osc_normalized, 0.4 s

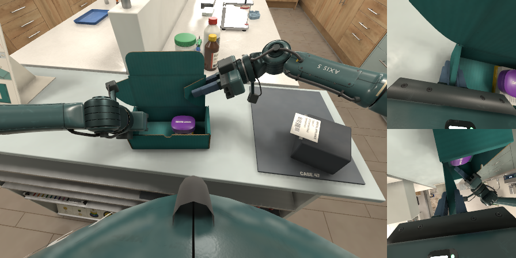R 510 -10 1038, 0 89 -45, -100 0 0, 16. L 478 177 925, 59 -1 -81, 0 -100 1, 9. Base. Head 0 50. Camera 106 0 1349, 64 0 -76, 0 -100 0

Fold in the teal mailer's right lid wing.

[-0.001, -0.004, 0.003, 0.000, 0.000, 0.000, 0.88, 0.000, 0.000, 0.000, 0.000, 0.000, 0.000, 0.87, 0.000, 0.000, 0.000, 0.000, 0.000]
